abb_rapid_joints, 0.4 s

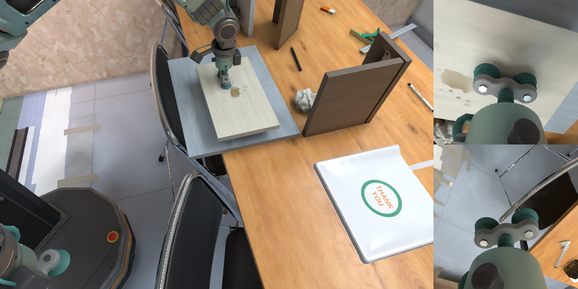R joints 138 -6 56 82 57 -53 -1, 513 27 304, 0 0 -100, 0 100 0, 40. L joints 134 38 -37 87 -7 -37 -2, 416 663 79, 1 0 -100, -70 71 -1, 0. Torso joints 597. Camera 740 94 696, -30 47 -83, 86 51 -2
T_ROB_R: MoveAbsJ [138.4,-5.8,56.2,82.0,57.4,-52.9,-1.4], vmax, fine, tool0;
T_ROB_R: g_MoveTo 40.0;
T_ROB_L: MoveAbsJ [134.0,37.8,-37.0,86.5,-7.3,-36.6,-1.8], vmax, fine, tool0;
T_ROB_L: g_MoveTo 0.0;
Set_torso [597.4];

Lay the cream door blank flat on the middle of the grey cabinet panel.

T_ROB_R: MoveAbsJ [138.5,-5.6,56.3,82.2,57.4,-52.8,-1.3], vmax, fine, tool0;
T_ROB_L: MoveAbsJ [133.9,43.2,-41.3,85.0,-9.4,-35.0,-6.3], vmax, fine, tool0;
